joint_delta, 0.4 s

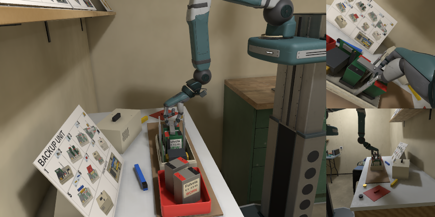R joints 1 63 122 -50 11, 530 12 140, 15 11 -98, 98 -17 13, 7, tips 16 32 125, 15 62 125, 6 45 63. Torso joints 952. Camera 785 1007 587, -20 -92 -35, -97 23 -5

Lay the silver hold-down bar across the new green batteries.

R500517488494500493t500511497i502490497m500500500
